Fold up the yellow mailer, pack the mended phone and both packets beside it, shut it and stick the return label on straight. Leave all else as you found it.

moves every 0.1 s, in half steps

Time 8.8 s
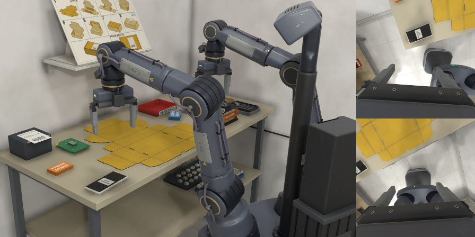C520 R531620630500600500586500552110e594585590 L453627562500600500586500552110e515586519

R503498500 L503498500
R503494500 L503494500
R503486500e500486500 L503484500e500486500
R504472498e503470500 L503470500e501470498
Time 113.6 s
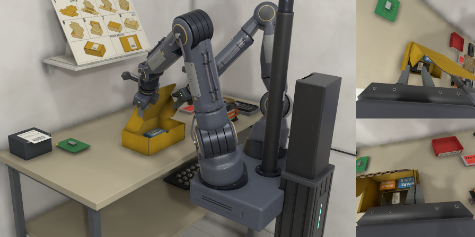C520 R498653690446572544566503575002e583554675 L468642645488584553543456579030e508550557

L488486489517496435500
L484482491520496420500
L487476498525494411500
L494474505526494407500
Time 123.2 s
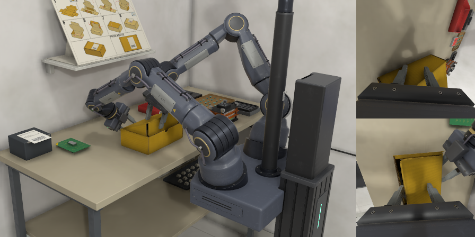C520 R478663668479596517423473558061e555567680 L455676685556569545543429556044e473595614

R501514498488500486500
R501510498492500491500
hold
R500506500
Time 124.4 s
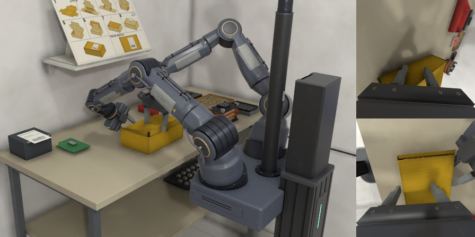C520 R479666667495600504421493560080e550573684 L455676685556569545543429556044e473595614

R505514496491500488500 L465474486
R504514498 L451462465e485504486
R504516498 L449454444
R505518496 L447448430
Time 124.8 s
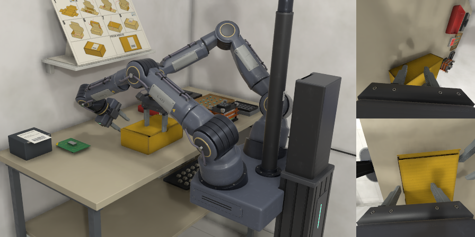C520 R479667667498600501420498560080e548575685 L446668678556569545543429556044e470595610

R505518496 L442446424500498500486
R504518498 L438448423501492498500
R504514498 L431454425504484495500
R505494496 L421466432509470492500
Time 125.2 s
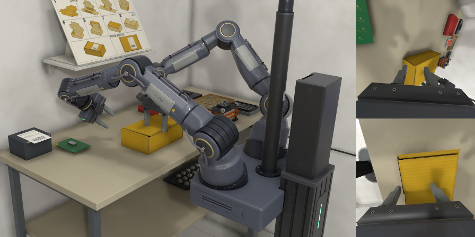C520 R479668667497600502420497560080e548575685 L432658662554568549538428557039e466591599

R506470502496500495460 L413476439512456487500
R513446522497500498460 L411478442515448484500e472502441
R524438551498500499460 L411480442516446485500e477504445
R535454579500502500460 L409488441516442485500e478504443
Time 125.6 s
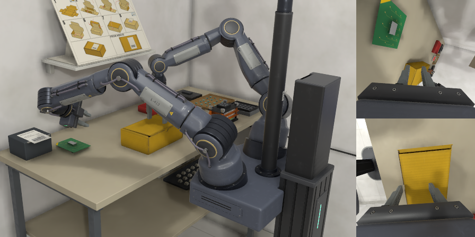C520 R481659672499600501420499561062e554572686 L412653649539556573509419558030e460590586

R538472596502500501466 L412498441516442482500e479508444
R540480600500500503500 L411504438518442483500e481510448
R538484596500500503500 L414512435516442485500
R534486581502500501500 L419520441514446485500
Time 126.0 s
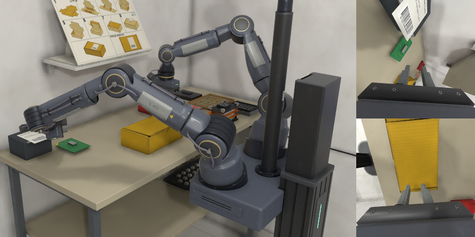C520 R489654693498600501421498561028e565570692 L393654635510543590476414544030e456592575

R528488566 L426528449512454487500
R518492546502500501500 L448542473509470492500
R511494531 L469550494505486496500
R508496516 L487544508
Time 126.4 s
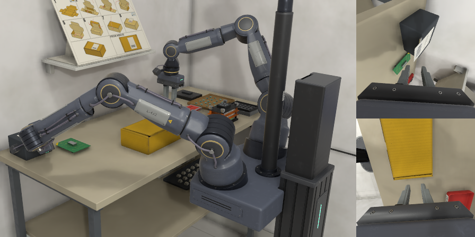C520 R493652704497600502421497561028e569570694 L381663629491537593461413531030e452599570

L494530505
L500514503
L502502501
hold
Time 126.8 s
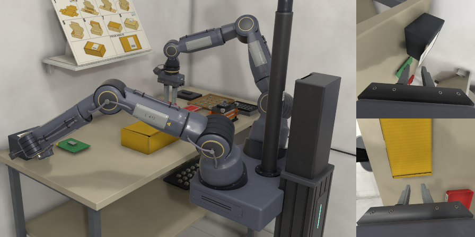C520 R493652704497600502421497561028e570570694 L379667630491536593461413530030e451603570

hold
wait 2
R504500501
L504498501
hold
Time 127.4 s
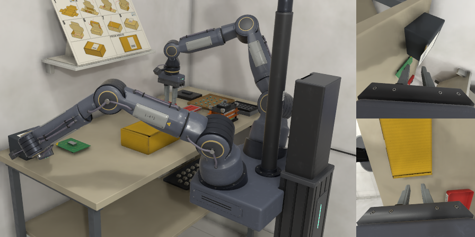C520 R493652704497600502421497561028e570570694 L380667630491537593461413531030e451603571

hold
hold
L495498506500500500494
L488498513
L480498517
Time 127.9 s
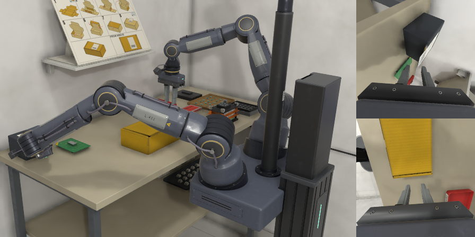C520 R493652704497600502421497561028e570570694 L378667631491537593461413531030e450605571

L476496519499498502500
L478498519
L482498517
L486498512
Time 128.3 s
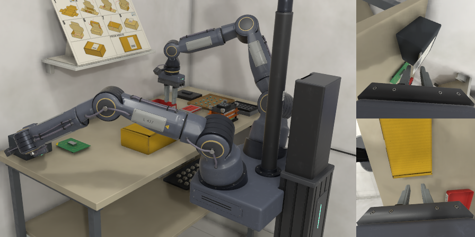C520 R493652704497600502421497561028e570570694 L373667635490537592461413531024e449610573

L492496507500500500476
L498492503
L502488501
L504500498
